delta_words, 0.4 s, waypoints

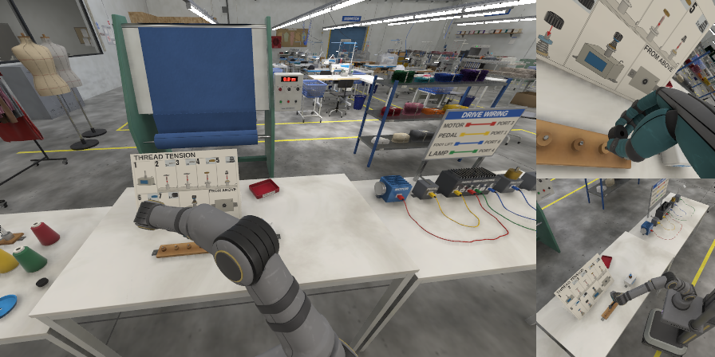R -266 551 463, 0 100 -1, 38 1 93, 15, tips 13 24 105, 17 52 105, 4 50 106. Base. Camera 636, 0 57 82, 100 0 0

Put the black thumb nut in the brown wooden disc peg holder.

R left 24 down 22 near 5 tipaway 0 close 14t500510497i500495499m500495498 B500500500
